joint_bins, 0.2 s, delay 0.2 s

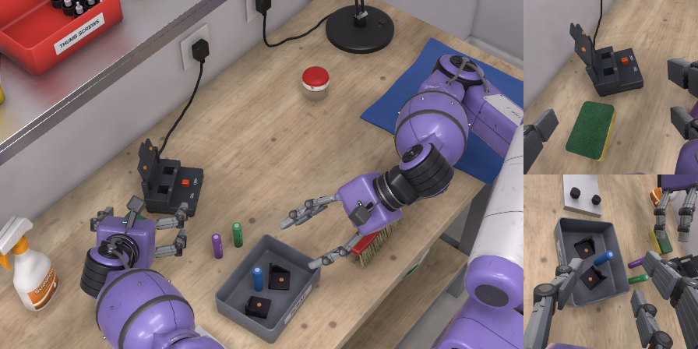R joints 108 47 -49 140 -123 86 31, 466 131 1057, 50 58 -64, 86 -30 40, 70. L joints -50 132 69 71 -11 45 -78, 746 264 1019, 47 -69 -55, -84 -54 -3, 128. Torso joints 342. Camera -11 738 2201, 43 -45 -78, -75 -66 -3

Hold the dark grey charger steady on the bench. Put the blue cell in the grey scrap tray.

done
